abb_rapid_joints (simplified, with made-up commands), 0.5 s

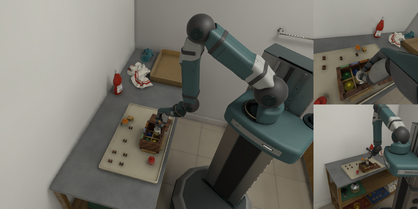R joints 67 55 136 -49 47, 252 -358 139, 47 2 -88, -22 -97 -13, 1, tips 16 35 124, 16 55 126, 6 45 63. Torso joints 771. Base. Camera 810 160 1047, -51 -49 -70, -74 67 6
MoveAbsJ [66.7,54.8,135.8,-48.7,46.6], v10, fine, tool0;
g_MoveTo 0.8;
Set_thumb [15.8,34.6,123.8];
Set_index [16.4,55.5,125.5];
Set_middle [6.5,45.3,62.9];
Set_torso [771.2];
Set_base [0.0,0.0,0.0];

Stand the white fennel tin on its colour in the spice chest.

MoveAbsJ [66.8,64.3,129.9,-52.4,46.7], v100, fine, tool0;
g_MoveTo 0.0;
Set_thumb [17.2,46.1,120.0];
Set_index [18.3,43.8,121.3];
Set_middle [6.5,45.3,62.7];
